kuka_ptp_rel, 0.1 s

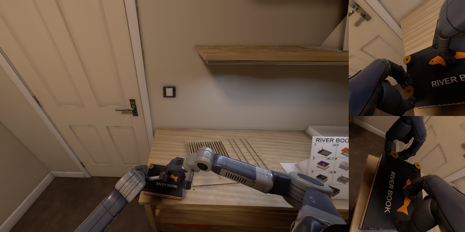R joints 47 62 -98 103 59 -52 2, 442 -50 66, 0 1 -100, 56 83 1, 50, tips 15 15 125, 24 79 126, 6 80 125, -10 40 66, -22 39 59. L joints 44 28 -84 114 1 -91 50, 434 92 72, 0 -1 -100, -100 -7 0, 22, tips 14 -28 124, 23 -65 125, 6 -65 125, -10 -41 65, -21 -39 59. Torso joints 606. Base. Camera 118 -10 665, 82 -9 -57, -11 -99 0

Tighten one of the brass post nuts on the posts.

R: PTP_REL {A1 -0.04, A2 0.01, A3 0.01, A4 0.01, A5 -0.03, A6 -0.03, A7 0.05}
R: GRIP(57.9)
L: PTP_REL {A1 -6.12, A2 0.74, A3 4.00, A4 -2.40, A5 -2.07, A6 -5.06, A7 7.21}
L: GRIP(3.0)
L: SET_thumb({thumb_x 1.2, thumb_y -4.5, thumb_z -2.2})
L: SET_index({index_x 0.0, index_y 1.9, index_z -0.6})
L: SET_middle({middle_x 0.0, middle_y 1.2, middle_z -1.2})
L: SET_ring({ring_x 0.0, ring_y 0.9, ring_z 0.6})
L: SET_little({little_x 1.1, little_y 1.0, little_z -0.4})
